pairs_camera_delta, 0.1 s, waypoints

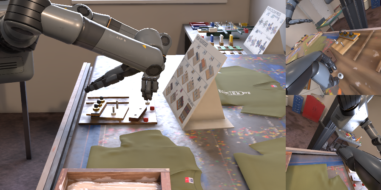R -83 24 1405, -3 94 35, -79 -24 57, 28, tips 58 103 74, 33 143 96, 6 153 101, -22 145 97. L 25 0 1923, 0 95 32, 34 -30 89, 21, tips 17 -28 123, 25 -66 125, 6 -65 125, -13 -40 67. Base. Camera 657, 0 -95 -32

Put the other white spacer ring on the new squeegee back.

R: position x=+0 y=-1 z=+1 grip=+1 thumb thumb_x=+0 thumb_y=+0 thumb_z=+0 index index_x=+0 index_y=+0 index_z=+0 middle middle_x=+0 middle_y=+1 middle_z=+0 ring ring_x=+0 ring_y=-1 ring_z=+0 | L: position x=-6 y=+19 z=+13 grip=+1 thumb thumb_x=+0 thumb_y=+0 thumb_z=+0 index index_x=+0 index_y=+0 index_z=+0 middle middle_x=+0 middle_y=+0 middle_z=+0 ring ring_x=+0 ring_y=+0 ring_z=+0 | base forward=+0 left=+0 turn_left=+0.0
